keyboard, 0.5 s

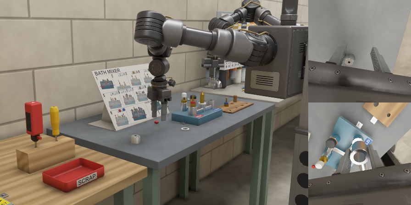R 309 298 1853, 0 100 0, 99 0 16, 38. L 22 382 1433, 0 100 1, 57 1 -82, 56. Base. Camera 1304, 0 22 98, 100 -1 0

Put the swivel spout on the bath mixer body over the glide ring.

R> a31 r6 s44 q20 x9
